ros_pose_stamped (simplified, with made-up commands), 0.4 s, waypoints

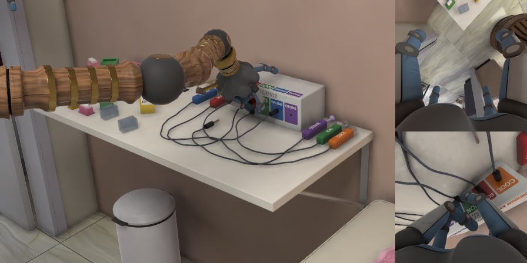R 994 -261 945, 50 0 -87, 87 1 50, 84, tips 0 35 122, 10 -1 179, 0 139 161, -18 -1 180. L 663 542 1244, 0 0 -100, 0 -100 0, 195, tips 0 110 179, 110 0 179, 0 -110 179, -110 0 179. Base. Camera -385 -1433 1783, 62 64 -45, 69 -72 -7
right_pose: {position: {x: 0.9943, y: -0.2615, z: 0.9445}, orientation: {x: 0.680, y: 0.686, z: 0.182, w: 0.183}}
right_gripper: {position: 0.0844}
right_thumb: {thumb_x: 0.0000, thumb_y: 0.0348, thumb_z: 0.1222}
right_index: {index_x: 0.0101, index_y: -0.0012, index_z: 0.1794}
right_middle: {middle_x: 0.0000, middle_y: 0.1387, middle_z: 0.1612}
right_ring: {ring_x: -0.0180, ring_y: -0.0008, ring_z: 0.1798}
left_pose: {position: {x: 0.6625, y: 0.5425, z: 1.2443}, orientation: {x: 1.000, y: 0.000, z: -0.001, w: 0.000}}
left_gripper: {position: 0.1954}
left_thumb: {thumb_x: 0.0000, thumb_y: 0.1098, thumb_z: 0.1788}
left_index: {index_x: 0.1098, index_y: 0.0000, index_z: 0.1788}
left_middle: {middle_x: 0.0000, middle_y: -0.1099, middle_z: 0.1788}
left_ring: {ring_x: -0.1098, ring_y: 0.0000, ring_z: 0.1788}
base: {forward: 0.0000, left: 0.0000, turn_left: 0.000}

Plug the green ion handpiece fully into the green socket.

right_pose: {position: {x: 0.9968, y: -0.2613, z: 0.9444}, orientation: {x: 0.680, y: 0.686, z: 0.183, w: 0.184}}
right_gripper: {position: 0.0853}
right_thumb: {thumb_x: 0.0000, thumb_y: 0.0339, thumb_z: 0.1215}
right_index: {index_x: -0.0047, index_y: -0.0011, index_z: 0.1706}
right_middle: {middle_x: 0.0000, middle_y: 0.1401, middle_z: 0.1601}
right_ring: {ring_x: -0.0046, ring_y: -0.0007, ring_z: 0.1728}
left_pose: {position: {x: 0.6629, y: 0.5426, z: 1.2441}, orientation: {x: 1.000, y: 0.000, z: -0.001, w: 0.000}}
